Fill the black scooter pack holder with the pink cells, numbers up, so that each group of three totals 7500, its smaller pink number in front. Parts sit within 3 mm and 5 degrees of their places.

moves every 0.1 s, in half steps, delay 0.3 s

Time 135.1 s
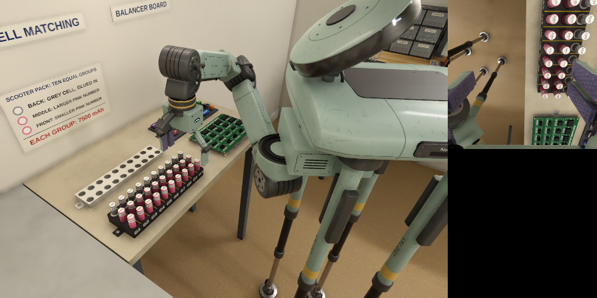C537 R478621395500600500416500555117e514594470

hold
hold
hold
hold
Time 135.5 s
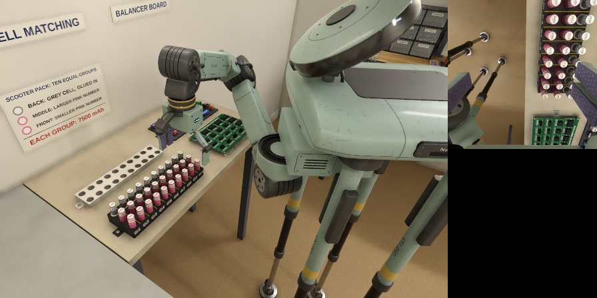C537 R478621395500600500416500555120e514594470

hold
hold
hold
hold
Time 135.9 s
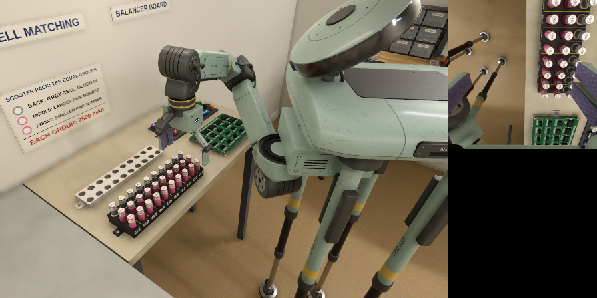C537 R478621395500600500416500555120e514594470

done
